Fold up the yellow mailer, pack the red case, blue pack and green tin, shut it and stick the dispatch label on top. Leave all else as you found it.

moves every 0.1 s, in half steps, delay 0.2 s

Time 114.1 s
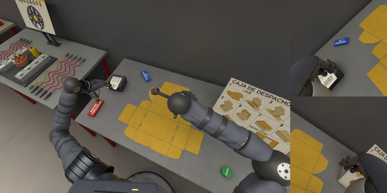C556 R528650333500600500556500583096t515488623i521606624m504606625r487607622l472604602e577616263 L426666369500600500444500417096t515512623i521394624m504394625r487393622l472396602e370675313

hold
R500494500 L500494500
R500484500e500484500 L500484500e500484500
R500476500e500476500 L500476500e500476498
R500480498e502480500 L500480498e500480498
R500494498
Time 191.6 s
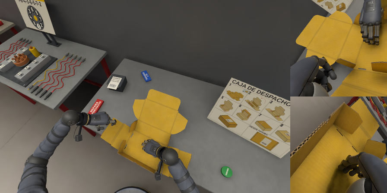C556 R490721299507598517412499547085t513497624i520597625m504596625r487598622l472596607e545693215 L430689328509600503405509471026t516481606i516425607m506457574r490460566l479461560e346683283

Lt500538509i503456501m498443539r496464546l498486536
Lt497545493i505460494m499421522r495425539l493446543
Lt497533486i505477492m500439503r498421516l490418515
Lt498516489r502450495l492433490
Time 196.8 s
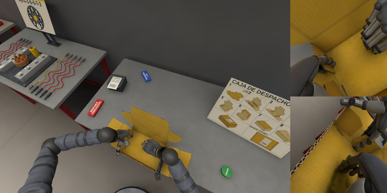C556 R490721299507598517412499547085t512497624i519597625m504596625r487598622l472596607e544693215 L451713309492593464456465418096t516523616i521386618m502384618r487387618l472390598e364677300

Lt500493503i499504502m502503502r500502501l500502502
L502504504502502504500t500493503i499505502m501504502r500502502l500503502
L500504504505506511500t500492503i499505502m501505502r500503502
L498506504507506513500t500492503i499505502m501505502l500502501
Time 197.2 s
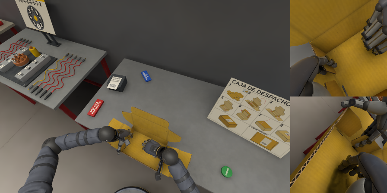C556 R490721299507598517412499547085t512497624i519597625m504596625r487598622l472596607e544693215 L451713309492593464456464418096t515518619i522390621m503385620r487389619l472392600e365677300

Lt500491503i500505502m501505502r500503501l500502501
L502502504502502502500t500491502i500505502m501504502l500502501
Lt500491502i500505502m501504502r500503500l500502501
Lt500492502i499506503m501507503r500507500l500505503
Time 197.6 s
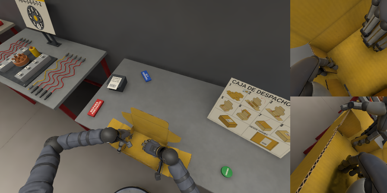C556 R490721299507598517412499547085t512497624i519597625m504596625r487598622l472596607e544693215 L450713309485593468456464417096t515511622i521395623m503390622r487392621l472395602e367676301

R504512498 L502504504t499499501i499502502m501504502
R503480494 Lt500501501i499500501
R503442492t503500500 Lt500502501i500498500
R507408491t501499500 Lt500501500m501499500
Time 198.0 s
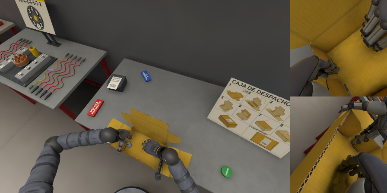C556 R490720299508598516412499547084t513498625i520597625m504596625r487598622l472596607e545693215 L450713309485593468456464418096t515510622i521399626m503397625r487400621l472400604e367676301

R518404480498500502500t501505500i500492500m500494500r500493500l500494502 Lt500499500
R539414470497500506500t500511500i500487500m500488500r500488500l500489503 Lt500498500i499498499
R560430458497500512500t500511500i500488500m500488500r500488500l500487502
R582446444495502514500t500510500i500488500m500488500r500488500l500491500 Lt499500500m500499500
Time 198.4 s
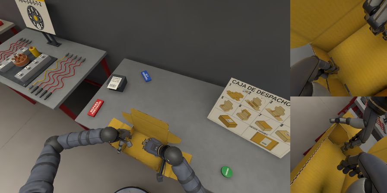C556 R493702295507599515412499547077t515501625i521592625m504593625r487593622l472591609e549687218 L450713310485593468456464418096t516514622i522398626m504396625r487400622l472400605e367676301

R595460435494502516500t500510500i500494500m500489500r500489500e546486420 Li500497499
R601464432494502518500t500509500i500495500m500495500r500495500l500500499
R601472432494502520500t500499500i500499500r500496500l500498499
R599484431496500520500t501509498i500492499m500496499
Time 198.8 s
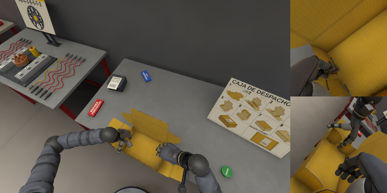C556 R511691283496599512413491548049t515514625i521579625m504577626r487578622l473579610e559682206 L450713310485593468456464418096t515514622i521399626m503395625r487400622l472400605e367676301

R593506431498498520500t500500499i500499500m500499500 Lt501500500
R585532432504498520500t501514498i500494499m500496499 Li500497499
R575556437506498521500t499499500i500501500m500499500
R557576447508496519500t500506500i500496500m500498500
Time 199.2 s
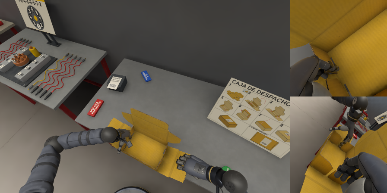C556 R531689268482598511415478548040t516519624i521574625m504575625r487576622l473577609e565679185 L450713310485593468456464418096t515515621i521398626m503395625r487400621l472400605e367676301

R538582462510496519500t499495501i500502501m500501501
R514578481508498517500
R492566499507500513500m500501500
R475548514505500511500
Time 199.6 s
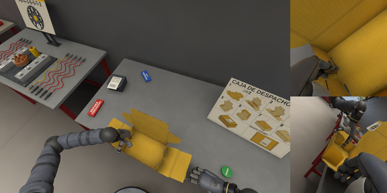C556 R541702258468593517418464544035t515523624i521572625m504574625r487576622l473577609e562681168 L450713310485593468456464418096t516515621i521397625m503394625r487400622l472400605e367676301

R466524519505500511500t500493500i500506500m500506500r500505500l500506500
R466490517509500515500t500490500i500510500m500511500r500509500l500509500 Lt499500500
R468466517510500517500i500508500m500511500
R468460517508500517500m500506500r500504500l500504500
